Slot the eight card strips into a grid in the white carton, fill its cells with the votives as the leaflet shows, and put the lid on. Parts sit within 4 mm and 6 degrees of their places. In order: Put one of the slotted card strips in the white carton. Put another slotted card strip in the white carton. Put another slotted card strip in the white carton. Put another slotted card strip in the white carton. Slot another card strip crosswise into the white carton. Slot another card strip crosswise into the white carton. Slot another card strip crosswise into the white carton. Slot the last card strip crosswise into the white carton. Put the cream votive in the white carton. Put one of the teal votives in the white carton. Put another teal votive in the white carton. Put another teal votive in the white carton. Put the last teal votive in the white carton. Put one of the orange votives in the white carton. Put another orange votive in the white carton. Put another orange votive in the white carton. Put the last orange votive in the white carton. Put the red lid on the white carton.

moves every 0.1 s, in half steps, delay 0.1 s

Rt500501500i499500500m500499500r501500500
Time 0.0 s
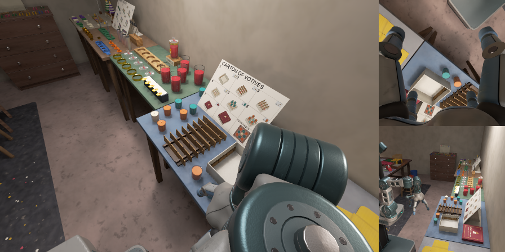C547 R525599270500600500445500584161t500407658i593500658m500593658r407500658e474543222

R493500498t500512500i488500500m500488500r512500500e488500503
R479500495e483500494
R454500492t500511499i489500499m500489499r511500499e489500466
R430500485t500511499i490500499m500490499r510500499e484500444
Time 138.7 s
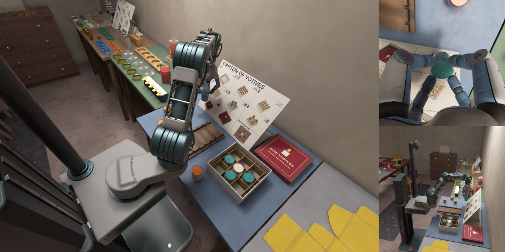C547 R528635439501600503499497600040t500471656i530500656m500530657r471500656e504558372

R547498400
R547498402498504501500
R547500402
R547500400498504501500
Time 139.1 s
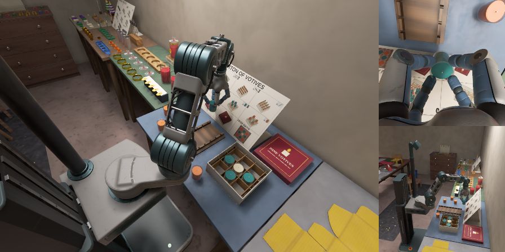C547 R538635418501600502502498600040t500471656i530500656m500530657r471500656e507552355

R547498400498504501500e511490425
R547498400498504501500
R547498400500504500500
R547500402500504500500
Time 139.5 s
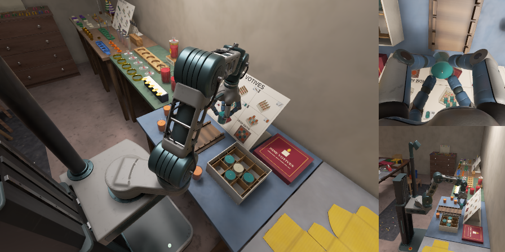C547 R547635396501600502505498600040t500471656i530500656m500530657r471500656e509549339

R547498400498504501500
R547498400498504501500
R545498403498504501500
R547500402500504500500i485499494r515499494
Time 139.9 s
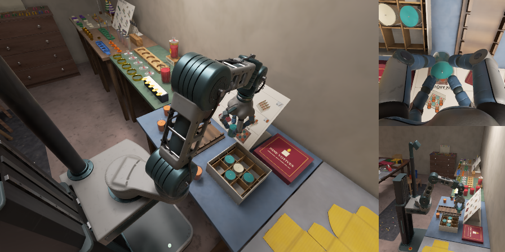C547 R557634375501600502507498600040t500471656i530500656m500530657r471500656e508547326

R547500400500504500500i485499494r515499494
R542504406498504501500i485499494r515499494
R537510419t500508497i485499494r515499494
R529514441i485499494r515499494
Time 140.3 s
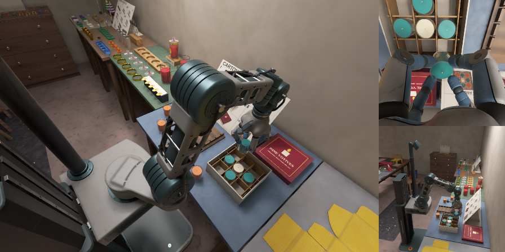C547 R566635354500600502510498599040t500471656i530500656m500530657r471500656e509546316

R517512461499502498500i485499494r515499494
R508506482i485499494r515499494
Ri485499493r515499494
Ri485498493r515498494
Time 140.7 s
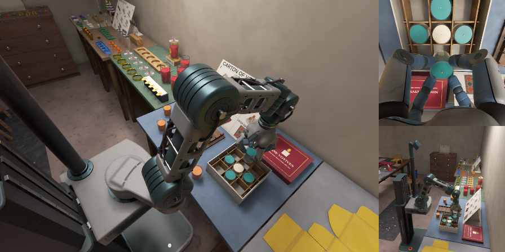C547 R569637347501600502511498599040t500471656i530500656m500530657r471500656e510547313

Ri485498493r515498494
Ri485498494r515498494
Ri485498494r515498494
R500506500i485498494r515498494
R499516498i485498494r515498494
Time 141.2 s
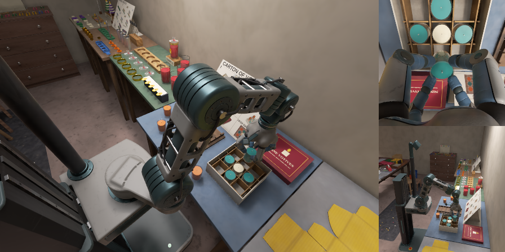C547 R569637347501600501511499599040t500471656i530500656m500530657r471500656e510547313

R499526498i485498494r515498494
R499534498i485498494r515498494
R498538501i485498494r515498494
R500538500i485498494r515498494
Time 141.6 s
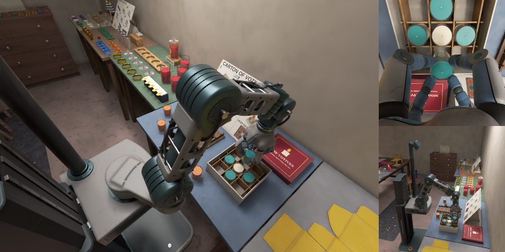C547 R569643347501600501511499599040t500471656i530500656m500530657r471500656e511547314

R500538500i485498494r515498494
R500538500i485498494r515498494
R500534500i485498494r515498494
R500526500i485498494r515498494
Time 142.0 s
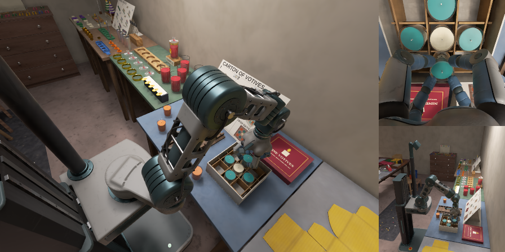C547 R569651347501600501511499599040t500471656i530500656m500530657r471500656e514549315

R500516500i485498494r515498494
R500506500i485498494r515498494
Ri485498494m501484493r515498494
Ri485498494m501484493r515498494
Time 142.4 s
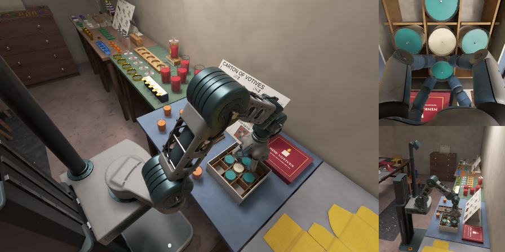C547 R569655347501600501511499599040t500471656i530500656m500530657r471500656e516550316

Ri485498494m501484493r515498494
Rt500504499i492499497m500492497r508499497
Rt500501500i500500501m500501500r499500500
Rt500498500i502500500m500502500r498500500
Rt500497500i503500500m500503500r497500500
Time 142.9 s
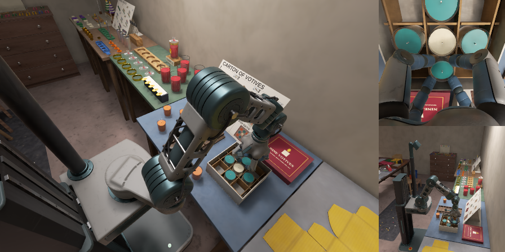C547 R569655347501600501511499599043t500470657i531500657m500531657r470500657e516550316

hold
Ri501500500
Rt500499500i501500500m500502500r498500500
Rt500498500i502500500r498500500
R500498500t500498501i502500501m500502501r498500501
R500496500t500498501i502500501r498500501
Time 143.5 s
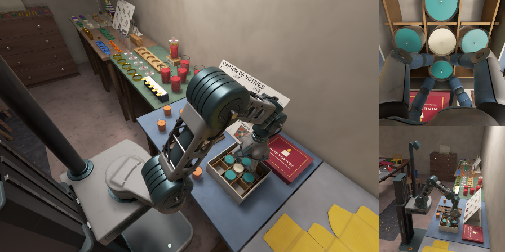C547 R569655347501600501511499599049t500466657i534500657m500534657r466500657e516550316

R500492500
R500488500
R500484500
R500480500
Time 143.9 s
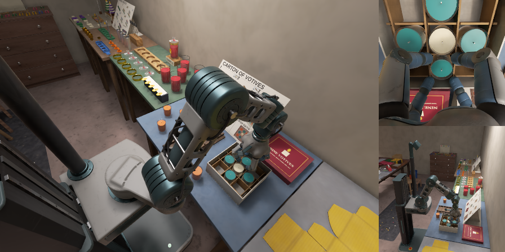C547 R569653347501600501511499599052t500465658i536500657m500536658r465500658e515549316

R494470500
R486458497
R465460492
R440476485e454486464
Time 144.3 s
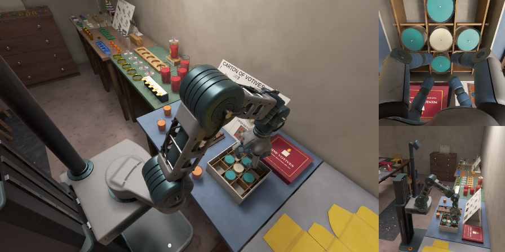C547 R567647347501600501511498599052t500465658i536500658m500536658r465500658e512547314

R419492480499500503500
R407498477
R402500476
R400500475
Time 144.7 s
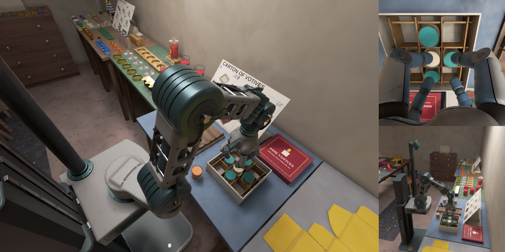C547 R552644344501600501511499599052t500465658i536500658m500536658r465500658e500544306

R400500475
R401500477499500503500
R405502477
R414504478
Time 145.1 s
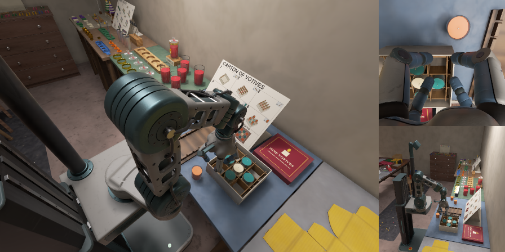C547 R531644339501600501511499599052t500465658i536500658m500536658r465500658e485542295

R431506482e479502459
R455506490
R474506495499500503500
hold
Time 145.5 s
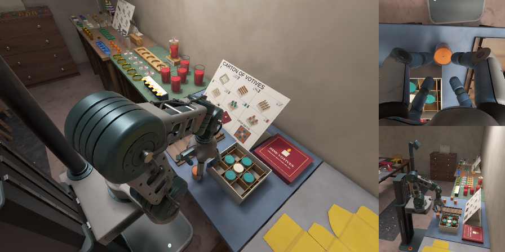C547 R516645335501600501511499599052t500464658i536500658m500536658r465500658e479543285

hold
hold
R499510498t500495500i505500500m500505500r495500500
R499524498
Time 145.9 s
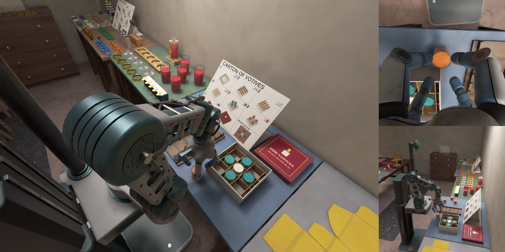C547 R515645335500600500511500599052t500464658i536500658m500536658r465500658e479543285

R499536498
R502540499
R499536498
R499526498500498500500
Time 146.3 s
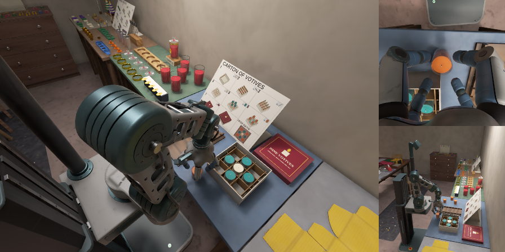C547 R515652335500600500511500599062t500460658i540500658m500540658r460500658e482542289

R500514500
R500504500500500500500
R500500500
hold
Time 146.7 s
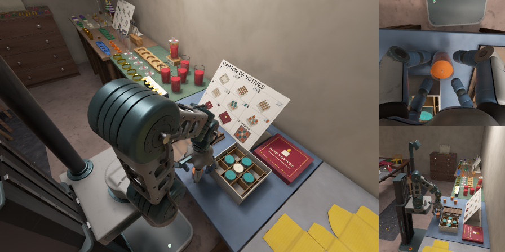C547 R515656335500600500510500599062t500460658i540500658m500540658r460500658e484542292

Rt500506500i494500500m500493500r507500500
Rt500512500i488500500m500487500r513500500
Rt500509500i491500500m500491500r509500500
Rt500504499i493500498m500493498r507500498
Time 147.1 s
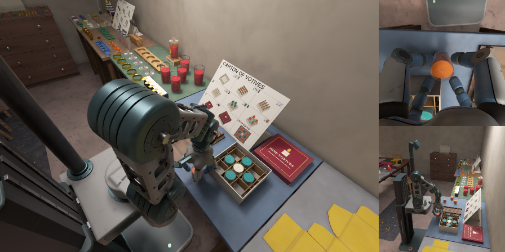C547 R515656335500600500510500599046t500468658i533500658m500532658r468500658e484542292

Rt500507497i488500495m500487495r512500495
Rt500512495i482500492m500481492r518500492
R500498500
R500488500
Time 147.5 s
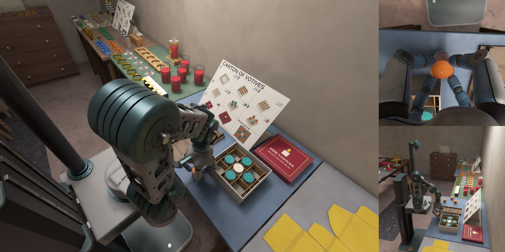C547 R515656335500600500510500599040t500471657i530500656m500529657r471500657e484542292

R500472500
R500450500
R500430500e467500466
R506422498e467498470
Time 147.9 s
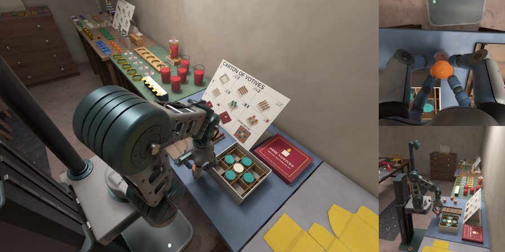C547 R515648335500600500510500599040t500471657i530500656m500529657r471500657e481542288

R513426495e477500479
R539450491
R564474481
R583490471
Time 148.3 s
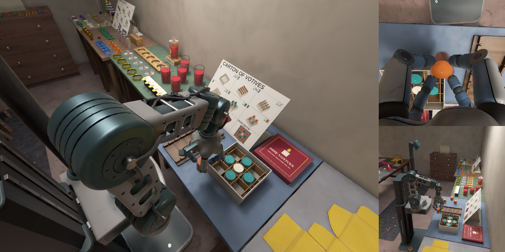C547 R520635333500600500510500599040t500471657i530500656m500529657r471500657e476542283

R597496468
R602500469
R601502467
R593506470
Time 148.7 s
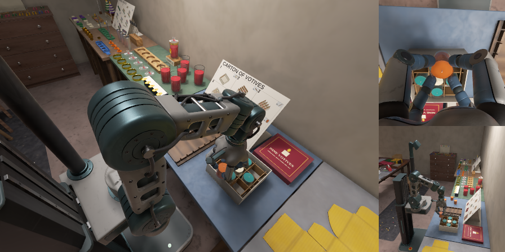C547 R540634326499600500510500599040t500471657i530500656m500529657r471500657e483542289

R584510473
R560510483499500498500
R537510490
R516506496
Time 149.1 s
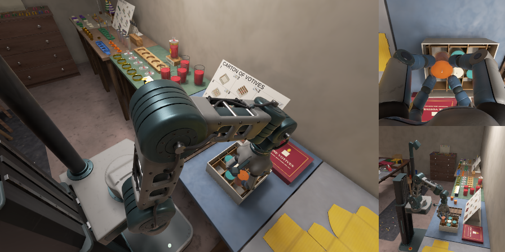C547 R555636320499600500510500599040t500471657i530500656m500529657r471500657e494544294

hold
hold
hold
R500500500
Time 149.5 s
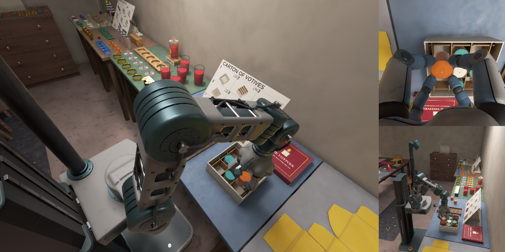C547 R556637320499600500510500599040t500471657i530500656m500529657r471500657e495544294

R500506500
R500516500
R501526502
R503534501
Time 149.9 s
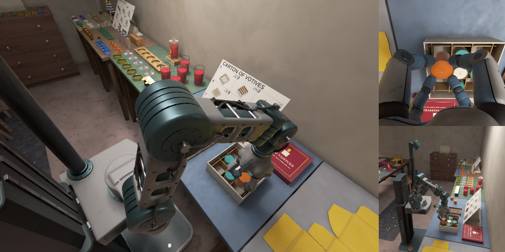C547 R556639320499600500510500599040t500471657i530500656m500529657r471500657e496544294

R500538500
R500538500
R500536500
R500538500e514512503
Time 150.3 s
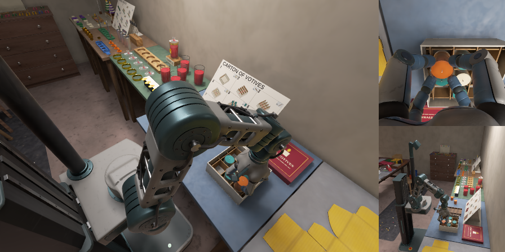C547 R557647320499600500510500599040t500471657i530500656m500529657r471500657e499546296

R500536500
R498526501
R498516501
R500506500
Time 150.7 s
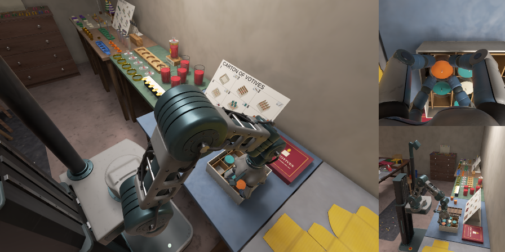C547 R557654320499600500510500599040t500471657i530500656m500529657r471500657e503548297

hold
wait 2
Rt500505498i492500497m500491496r508500497
Rt500499500i500500501m500499500r499500500
Rt500498500i502500500m500502500r498500500
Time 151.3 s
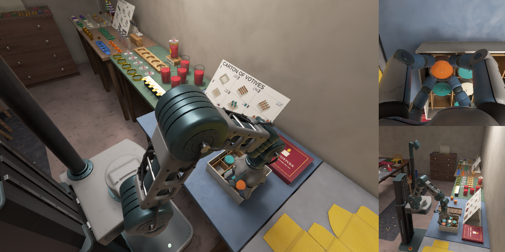C547 R557655320499600500510500599041t500470657i530500657m500530657r471500657e503548297

Rt500496500i504500500m500504500r496500500
hold
Ri501500500m500503500
Rt500499500i501500500m500502500r498500500
Rt500499500i501500500m500502500
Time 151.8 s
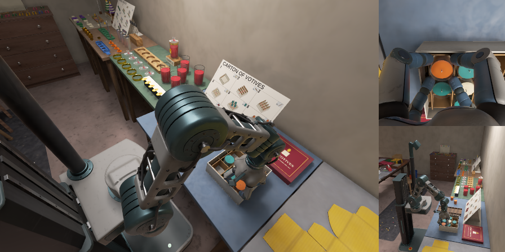C547 R557655320500600500510500599050t500466657i534500657m500534657r466500657e503548297

R500498500i502500500r498500500
R500496500t500499500
R500492500t500499501
R500490500
R500484500
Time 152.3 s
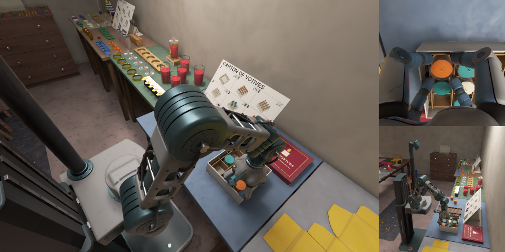C547 R557654320500600500510500599052t500465657i536500657m500536657r464500657e502548297

R500476500
R496466506
R488458518
R477462539
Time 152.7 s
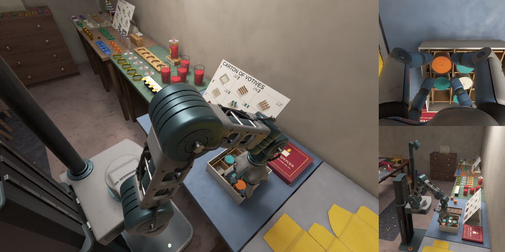C547 R556649321500600500510500599053t500464658i536500657m500536657r464500657e500546296

R464480566
R451496584500500500500
R446500592
R445500595
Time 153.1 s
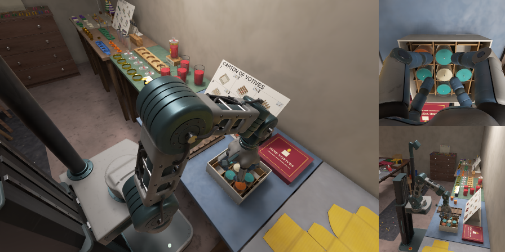C547 R549644333500600500511500599053t500464658i536500657m500536657r464500657e496545299

R445500595
R445500595
R442500594
R443500596
